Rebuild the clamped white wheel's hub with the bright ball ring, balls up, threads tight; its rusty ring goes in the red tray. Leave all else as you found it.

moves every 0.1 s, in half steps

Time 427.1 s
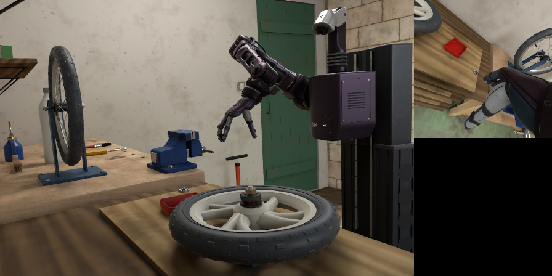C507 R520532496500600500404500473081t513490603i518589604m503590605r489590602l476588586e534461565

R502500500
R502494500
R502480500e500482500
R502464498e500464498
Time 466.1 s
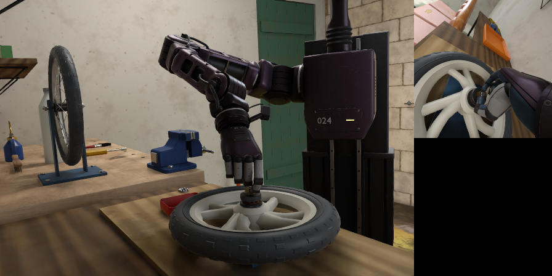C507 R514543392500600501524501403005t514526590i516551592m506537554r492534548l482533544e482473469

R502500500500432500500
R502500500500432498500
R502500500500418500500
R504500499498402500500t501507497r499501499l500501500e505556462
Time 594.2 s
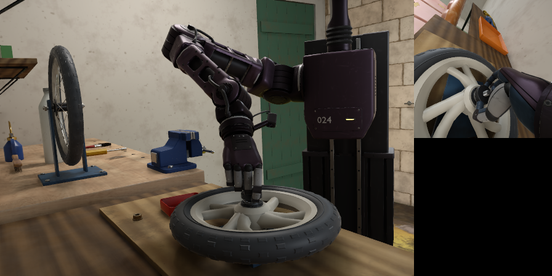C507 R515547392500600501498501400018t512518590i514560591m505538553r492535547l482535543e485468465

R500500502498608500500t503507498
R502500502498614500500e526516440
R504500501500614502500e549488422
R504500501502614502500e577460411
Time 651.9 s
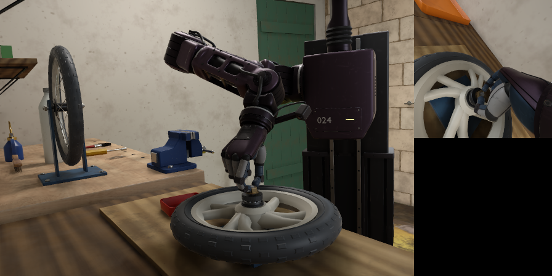C507 R515543392501600500431500428006t514526590i515552592m506538553r492534548l482534543e489472456

R505502503502612502500e608426413
R504500501502614502500e612442423
R504500501500614502500e600470433
R504500501500586502500e565494456
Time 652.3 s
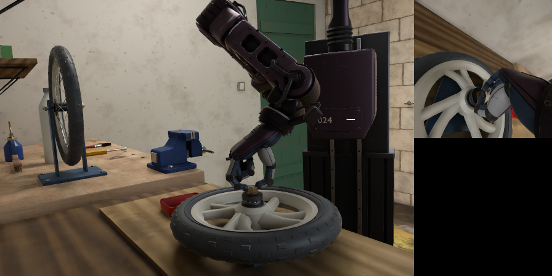C507 R515543392500600499400500501006t514526590i515551592m506538553r491535547l482535543e510460440

R504500501502546502500
hold
hold
R502500502500498500500t501505499i501493497r500501500
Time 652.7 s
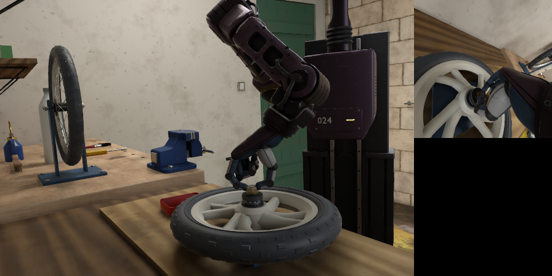C507 R515543392500600500402500521006t514526590i515551592m506538553r491535547l482535543e514461437

R502500500500490500500t500502500i500498499
R502500500500452500500t500499500i500501500r500499500
R500500500500412500500t500497500i500504500r500499500e470474538
R500500500500392500500t499495500i499505500
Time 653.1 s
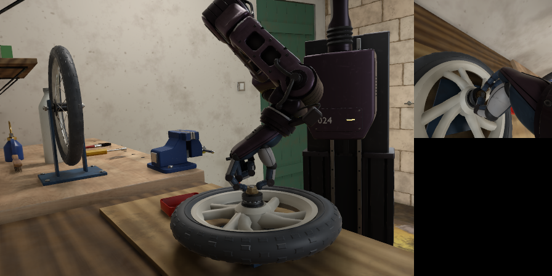C507 R515543392500600500400500497007t514525590i515553592m506538553r491535547l482535542e511458441

R502500502500388500500e416514566
R504500501500388500500t499497500e385556582
R500500500500388498500t500499500i500502500m500499504r500499502l501498502e383582593
R500498498498388498500m500500505r500499505l500498504e401586595
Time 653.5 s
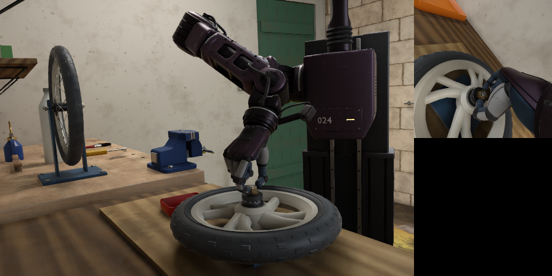C507 R515544392500600501442501419015t513520590i514557592m506537554r491534548l482535543e491467457

R500498498498392500500m500500505
R502498498498404500500m500500505l500501504
R502498498500420498500m500499504r500500502l501500504
R502498498500428498500m500499503r500500502
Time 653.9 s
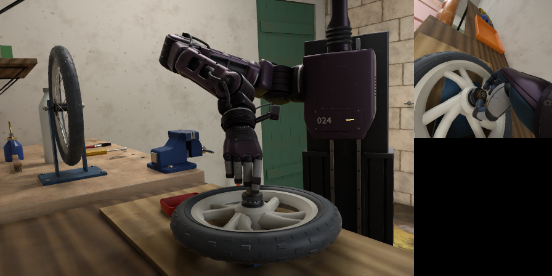C507 R515543392500600501508501400015t514520590i514558592m506537560r491534552l482534548e482473468

R500498498498430500500e488522512
R500498498498432500500r500500502
R502500500500432500500
R504500499500420500500m500500501
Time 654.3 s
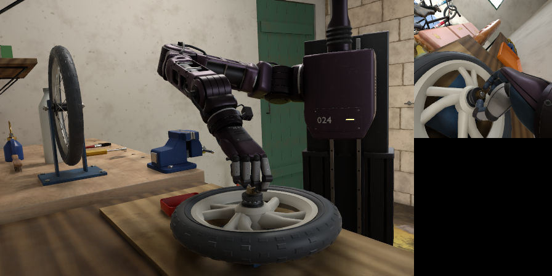C507 R515543392499600501555501417014t514520590i514558592m506536562r492533555l482533550e480480469

R504500499500406500500
R504500501500394498500e516552444
R506500501500390498500
R506498501498412500500
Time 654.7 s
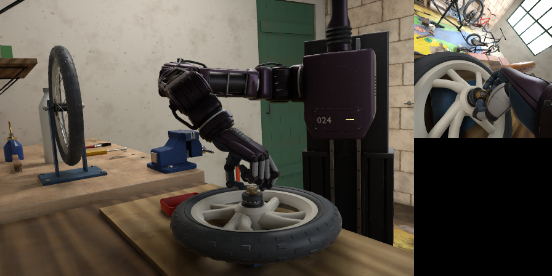C507 R515543392500600500597500475014t514520590i514558592m506536563r492533555l482533550e483491459

R506498499500456500500
R502498502500488502500
hold
hold
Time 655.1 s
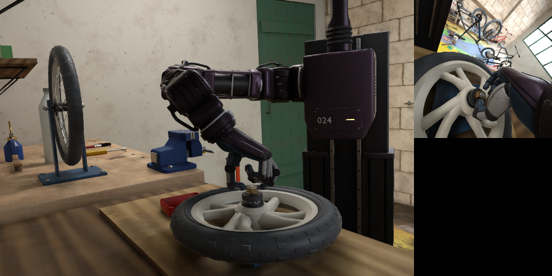C507 R516543392500600500600500495014t514520590i514558592m506536563r492533555l482533550e485492455

Rt501504501i501495500
R504500499500502500500
R502500500500504500500t501504500i501495500
R502500502500504500500t500503500i500495500
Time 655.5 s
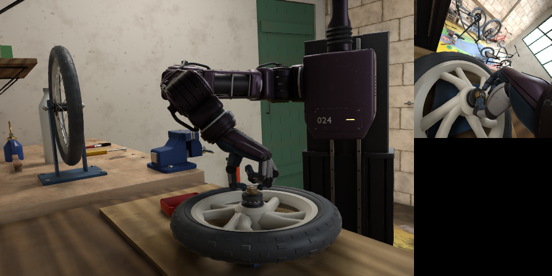C507 R516543391500600500600500493009t514524591i515553592m506536563r492533555l482533550e485492455

R502498502
R502498502500510500500t500498500i500499500e496490509
R502500500500548502500t500501498i500497497m500500499r500500499e482480536
R500500500500586502500t501505497i501494496m500500497r500500498l500500498
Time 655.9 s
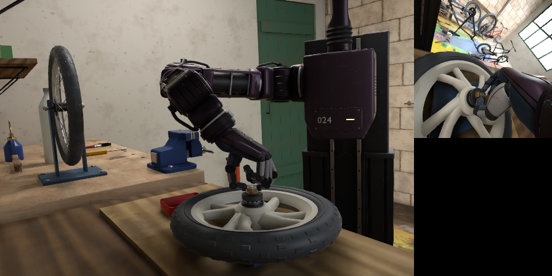C507 R516543391500600500599500486008t514524591i515552592m506536563r492533555l482533550e483490458

R498498502500604500500t501507497i502493496
R498498502498602500500i501493497m500500497r500500497e484448556
R500498502498590500500t501507498i502491496m500500497l501500498
R503498504498576498500i501491496r500500498
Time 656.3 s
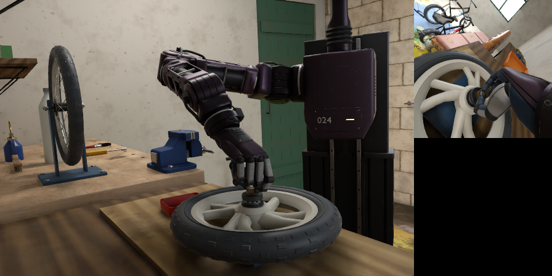C507 R515544391499600501565501424006t515526589i515551591m506536559r492533552l482533548e480481469

R503498504500570498500m500500497r500500498l501500498e511448506
R505500505500570500500r500500498l500500498e505480503
R505500503500574500500m500500497r500500498e494520501
R503498504500580500500r500501498l500500498e494532491
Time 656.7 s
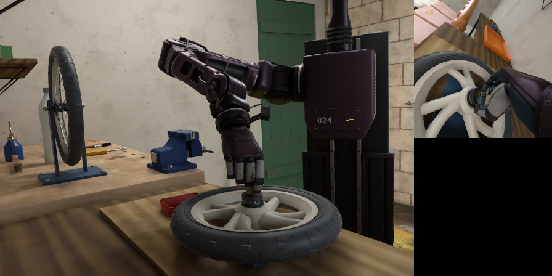C507 R515543392500600501511501401005t514526590i515551592m506536555r492533550l482533545e481476470

R503498504498590500500
R503500504498602502500m500501499l500501499e523498447
R505500503500610502500e545470425
R506500501500610502500i502490495m500501499r500501499l500501499e571438412
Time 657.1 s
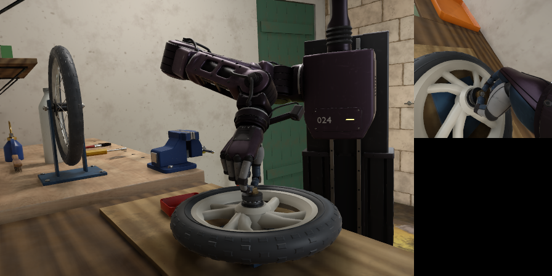C507 R515543392501600500443501418006t515526590i515551592m506537554r492534548l482534544e485476460

R507500503500612502500e597420407
R505498503500612502500e611424415
R505498503500612502500e612444425
R504498501500612502500r499501499l500501500e600470437
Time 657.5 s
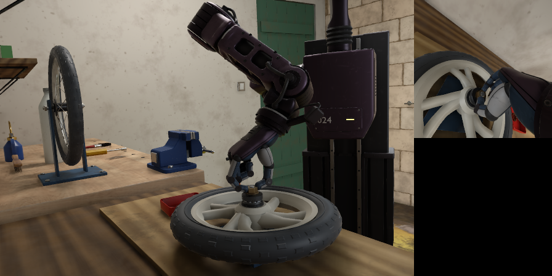C507 R515544392501600500401501484006t515526590i515551592m506538553r492535548l482534543e506461442

R504498501500582502500e569488457
R506498499500536502500
R504498499
hold
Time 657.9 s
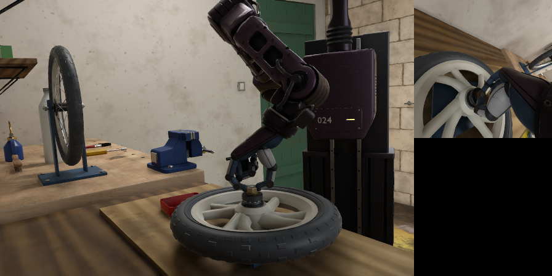C507 R515544392500600500402500521006t514525590i515551592m506538553r491536547l481535543e515460437

hold
hold
Rt501504498i501494497
R504498499500492500500t500501499i500498499
R502498500500454500500t500498500i500501500
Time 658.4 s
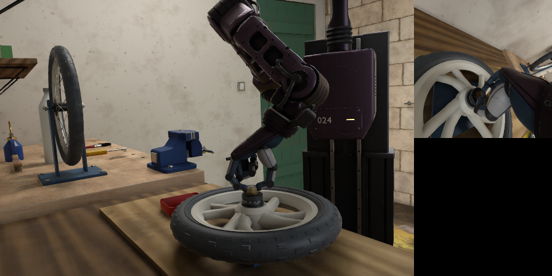C507 R515544392500600500402500518006t514526590i515551592m506538553r491536547l481535543e515460437

R500498500500412500500t500496500i500504500
R500498500500392500500t499494501i499507499m500500501r500500501l500500501e437492554
R502500502500390500500t499494501i499507499m500499504r500500503l501498502e411520567
R504502501500388500500t500499500i500504499m500499506r500499503l501497503e389556581
